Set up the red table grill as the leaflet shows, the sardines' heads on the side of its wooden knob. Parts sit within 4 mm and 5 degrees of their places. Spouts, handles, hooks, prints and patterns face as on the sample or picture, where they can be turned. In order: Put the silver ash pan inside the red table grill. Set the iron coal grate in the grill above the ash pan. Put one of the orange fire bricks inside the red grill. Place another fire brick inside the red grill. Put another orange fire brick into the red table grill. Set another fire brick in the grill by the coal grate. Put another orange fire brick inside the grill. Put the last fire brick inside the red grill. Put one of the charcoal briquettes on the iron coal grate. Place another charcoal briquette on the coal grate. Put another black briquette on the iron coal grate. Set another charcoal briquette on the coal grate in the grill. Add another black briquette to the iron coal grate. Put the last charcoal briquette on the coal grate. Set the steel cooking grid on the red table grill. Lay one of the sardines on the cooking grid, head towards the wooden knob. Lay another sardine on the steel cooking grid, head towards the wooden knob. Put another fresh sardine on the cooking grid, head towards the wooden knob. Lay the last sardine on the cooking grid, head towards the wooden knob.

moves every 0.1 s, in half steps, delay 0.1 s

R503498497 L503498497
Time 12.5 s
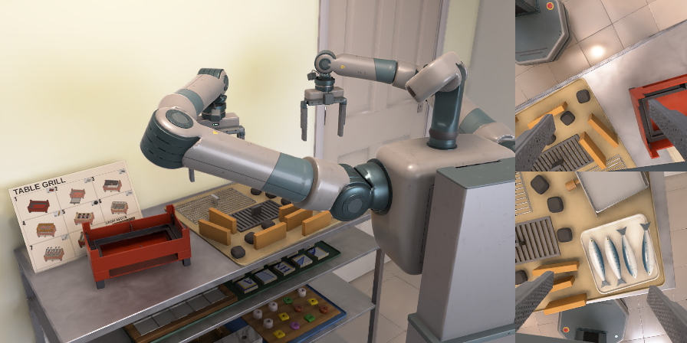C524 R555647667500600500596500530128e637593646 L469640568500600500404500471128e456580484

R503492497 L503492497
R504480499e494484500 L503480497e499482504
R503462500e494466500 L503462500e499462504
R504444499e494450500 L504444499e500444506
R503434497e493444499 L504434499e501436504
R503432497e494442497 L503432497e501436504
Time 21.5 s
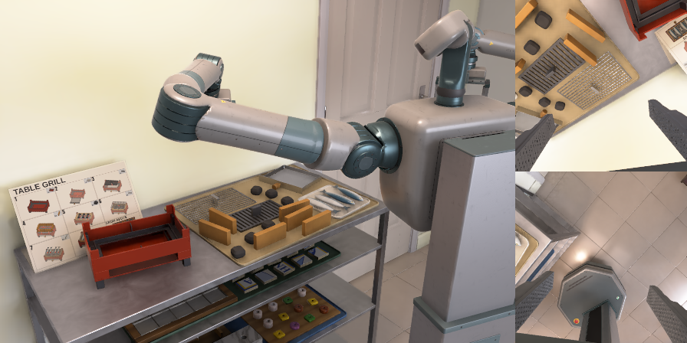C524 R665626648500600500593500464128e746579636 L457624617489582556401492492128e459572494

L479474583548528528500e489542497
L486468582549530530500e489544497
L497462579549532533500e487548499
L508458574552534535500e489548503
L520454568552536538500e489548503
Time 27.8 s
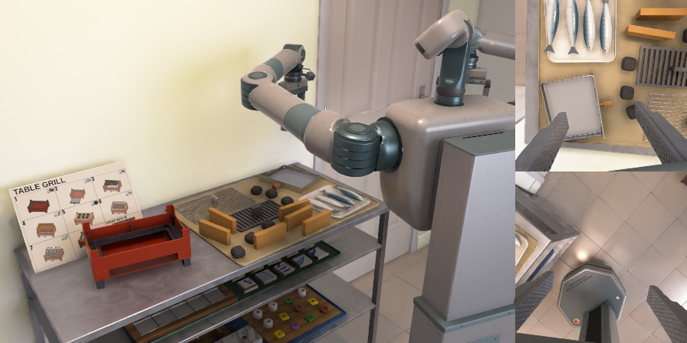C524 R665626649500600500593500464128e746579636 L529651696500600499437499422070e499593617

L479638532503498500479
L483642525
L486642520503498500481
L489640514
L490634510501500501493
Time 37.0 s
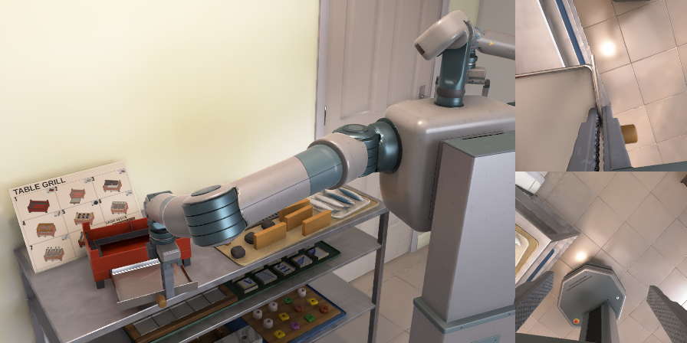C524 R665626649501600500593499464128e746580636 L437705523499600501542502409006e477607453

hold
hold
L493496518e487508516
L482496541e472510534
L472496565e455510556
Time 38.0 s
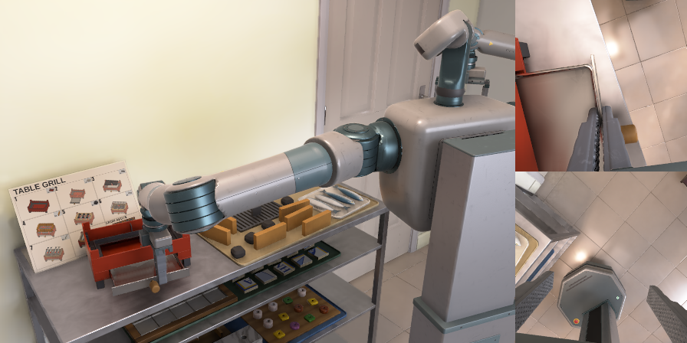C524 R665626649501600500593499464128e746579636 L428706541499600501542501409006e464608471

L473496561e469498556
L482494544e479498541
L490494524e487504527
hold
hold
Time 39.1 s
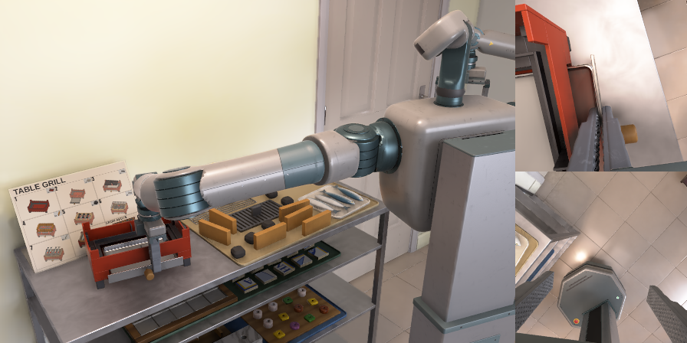C524 R665626648501600500593499464128e746579636 L423705552499600501542502409017e459608479

hold
L501488499
L501470499
L501454490
L504446473499500499500
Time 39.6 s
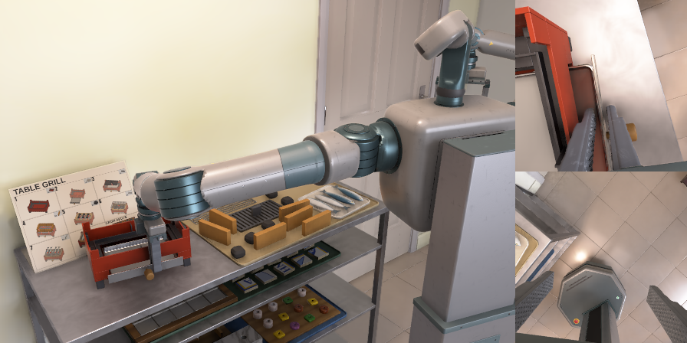C524 R665626648501600500593499464128e746579636 L423703552498600502542502409017e460608478

L503452452499500499492
L503470432
L504494422499500499490e533504445
L504516425e530508453
L503532446
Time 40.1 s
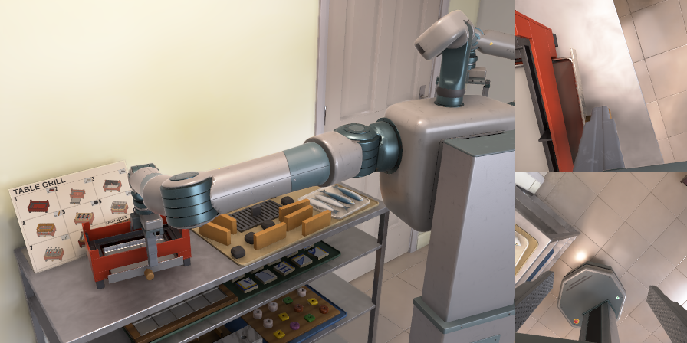C524 R665626648500600500593500464128e746580636 L424697541499600501542501409000e466609467

L497546477499500499500
L493544504
L490528521
L487510527
L489500528
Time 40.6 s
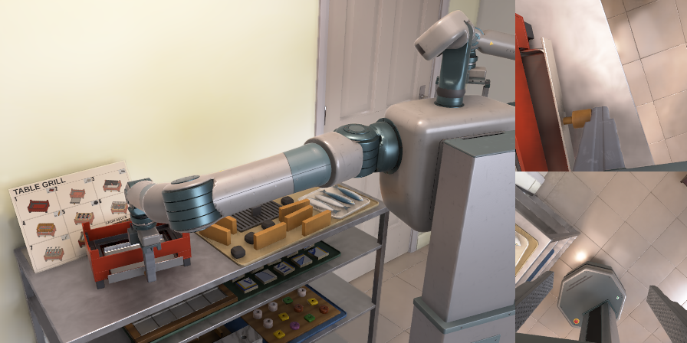C524 R665626649501600500593499464128e746580636 L422705539500600500542500409000e464609470

L489498528
L490498527
L491498523
hold
hold
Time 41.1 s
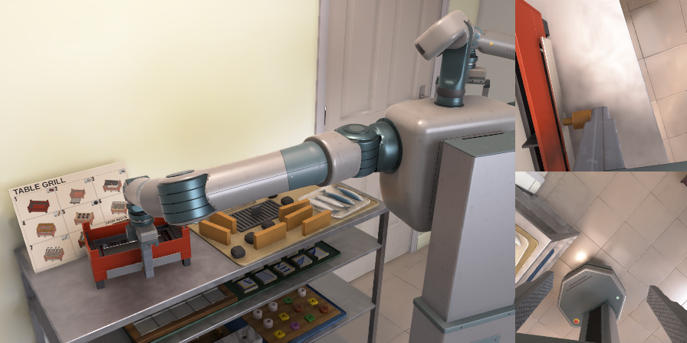C524 R665626648501600500593500464128e746580636 L420705544500600500542500409000e461608475

hold
L504492493
L509484486
L509466486e514504475
L513452493e513508479
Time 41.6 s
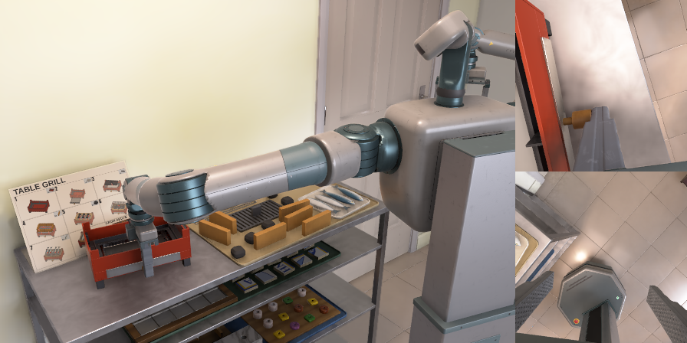C524 R665626649501600500593499464128e746580636 L420703543500600500542500409000e463608473

L538444516
L571446537500498500510
L603460555499496499507
L620474570499494499507e489500520
L626486581500492500500
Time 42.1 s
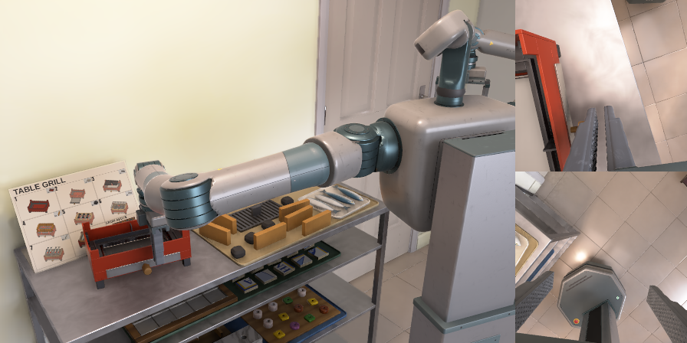C524 R665626648501600500593499464128e746579636 L432694549500600500544500410005e463609472

L623492592500492500503
L613494602500492500500
L604494611500492497504
L594494620501492499500
L589494623501490499503
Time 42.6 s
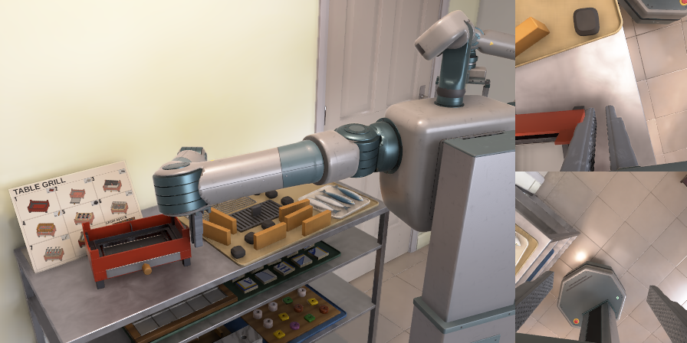C524 R665626648501600500593499464128e746579636 L458692573499600500550500413014e455607490

L583494629501490499500
L579494630501490499503
L573494633501492499500e477486661
L572496635501492499503e487484663
L568494636501492499500e501482663
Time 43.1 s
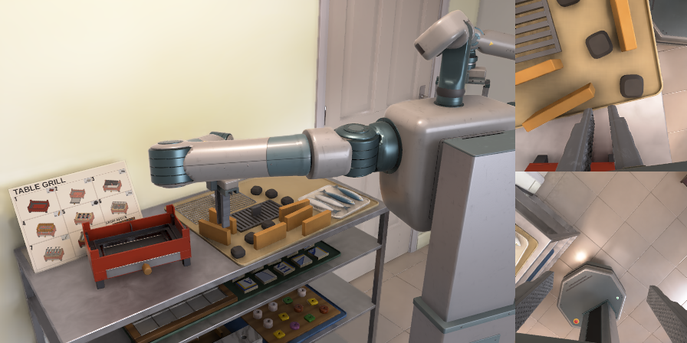C524 R665626649501600500593499464128e746579636 L473692598500600500555500416023e449604522

L566496637500492500503
L565496636501492501500
L566500637501492501503
L563506635503492500500
L561512629503494500500e545504639
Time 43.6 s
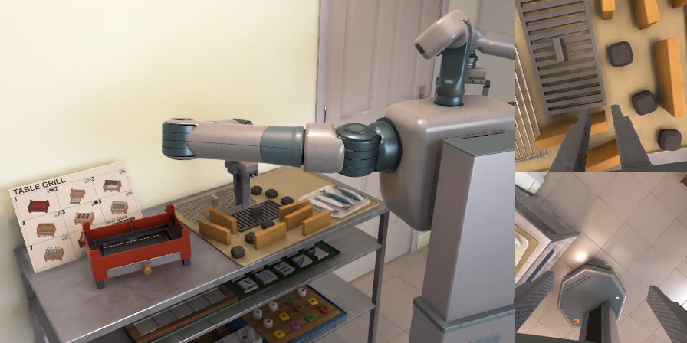C524 R665626649501600500593499464128e746579636 L487691628500600499560500420029e453603556

L552522606
L539530579503498500500
L523532545
L510528521
L501518504
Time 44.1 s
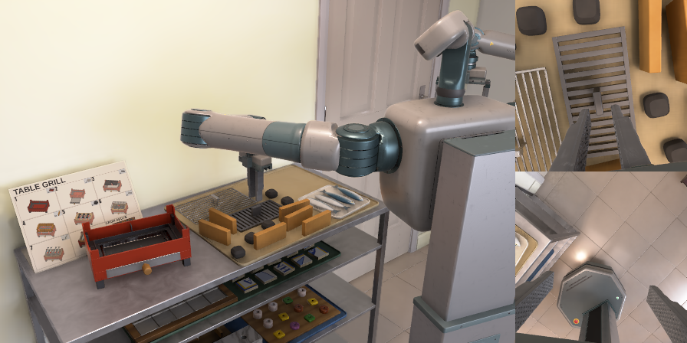C524 R665626649500600500593500464128e746580636 L496697647500600500562500421029e460606574

hold
L500502497500500500500
hold
hold
hold
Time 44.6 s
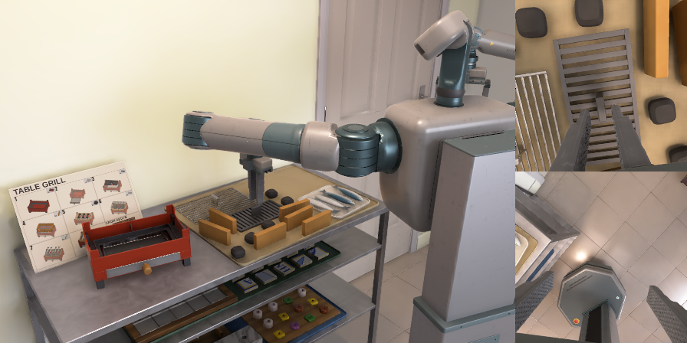C524 R665626649500600500593500464128e746580636 L496699647500600500562500422029e460607574

hold
hold
L499498496
hold
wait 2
L499514499
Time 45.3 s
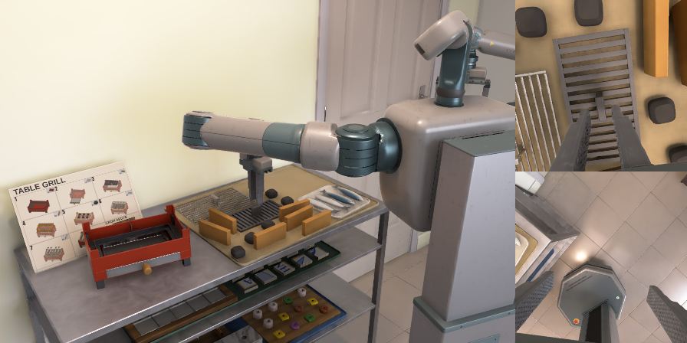C524 R665626649500600500593500464128e746580636 L496699647500600500562500421029e460607574

L499530499
L499546499
L499550499
L500546497
L500534497
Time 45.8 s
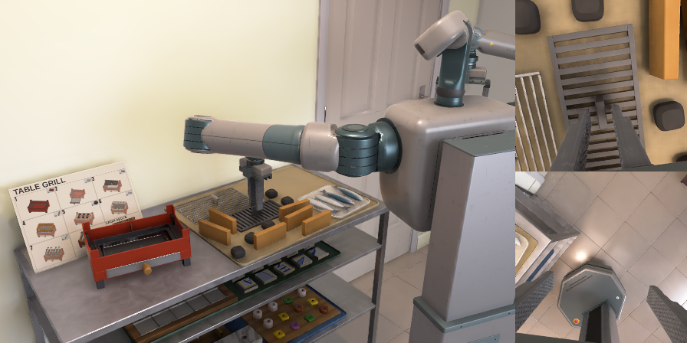C524 R665626649500600500593500464128e746580636 L495708647500600500562500421029e461611575

L501518499
L500506497500500500471
hold
hold
hold
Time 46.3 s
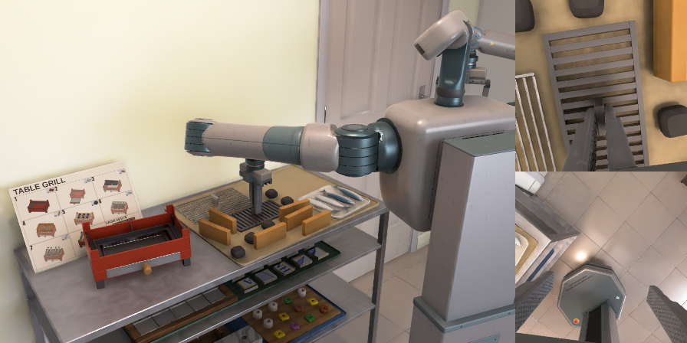C524 R665626649500600500593500464128e746580636 L496710647500600500562500421012e461612575

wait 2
L499480499
L499460499
R500498497 L499424499e496462496
L494394497e492446489
L484366493501502501500e487438476
L470354487501504501500e486438469
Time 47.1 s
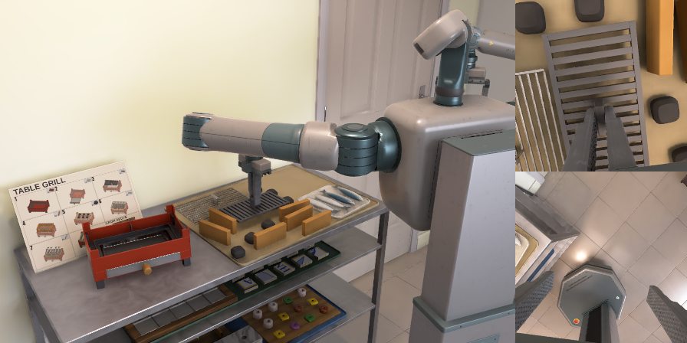C524 R665626649500600500593500464128e746579636 L494696647500600500562500421012e459605572

L446358480503506503500e482438453
L421376472503508503500e479448442
L393408463503508503500e476466431
L373438454501508501500e475486424
L366466442501508501500e475498415
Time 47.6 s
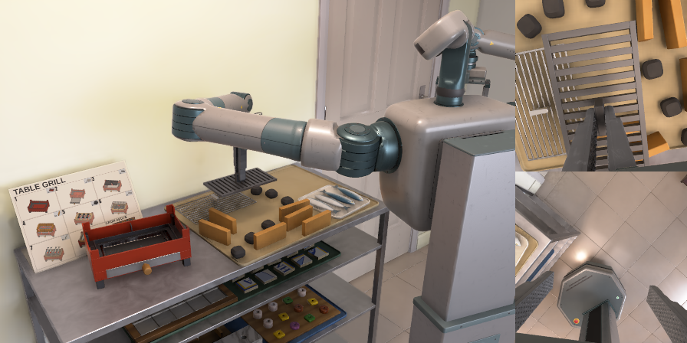C524 R665626649500600500593500464128e746579636 L474672640498600501557502418012e454595558

L364478432500508503500e478504415
L370484420501508504500e479506405
L377484411501508504500e483506407
L384486401501506504500
L390486395501506504500
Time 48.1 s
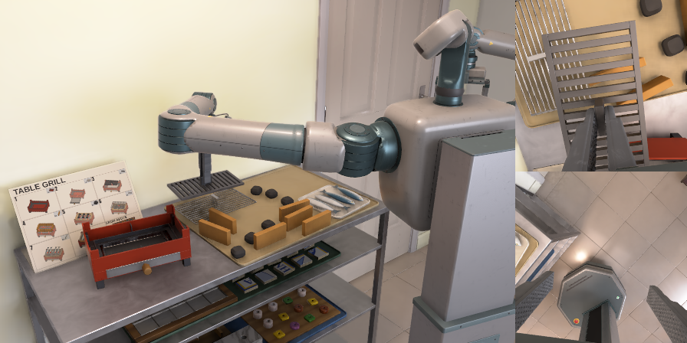C524 R665626649500600500593500464128e746580636 L449670624497600502552504414012e450597537

L394486391501506504500
L397486388503508503500
L400486385500508503500
L403486382500508503500
L406486382500506503500
